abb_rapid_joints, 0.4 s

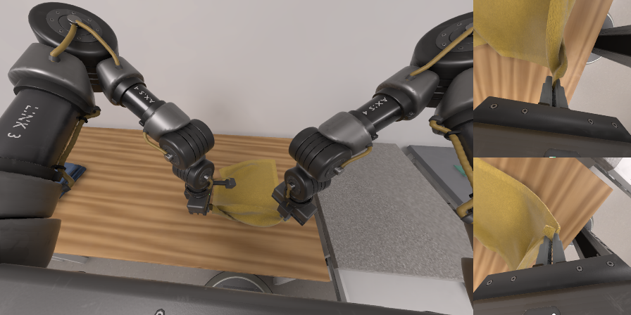R joints 112 10 -122 138 -56 -5 77, 342 -130 325, 0 0 -100, -73 -69 0, 4. L joints 112 10 -122 137 -55 -4 -62, 347 127 325, 0 0 -100, -100 2 0, 3. Torso joints 806. Base. Head 5 48. Camera 129 7 828, 67 6 -74, 9 -100 0
T_ROB_R: MoveAbsJ [111.9,10.4,-122.1,138.4,-55.6,-5.0,76.9], vmax, fine, tool0;
T_ROB_R: g_MoveTo 4.4;
T_ROB_L: MoveAbsJ [112.1,10.1,-122.3,137.0,-55.2,-3.8,-61.6], vmax, fine, tool0;
T_ROB_L: g_MoveTo 2.9;
Set_torso [805.6];
Set_base [0.0,0.0,0.0];
Set_head [5.1,48.0];

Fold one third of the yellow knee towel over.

T_ROB_R: MoveAbsJ [113.6,10.2,-121.5,138.5,-55.8,-3.5,77.5], vmax, fine, tool0;
T_ROB_R: g_MoveTo 1.9;
T_ROB_L: MoveAbsJ [113.5,10.4,-121.6,137.3,-55.5,-2.9,-61.4], vmax, fine, tool0;
T_ROB_L: g_MoveTo 0.0;
Set_head [5.2,48.0];
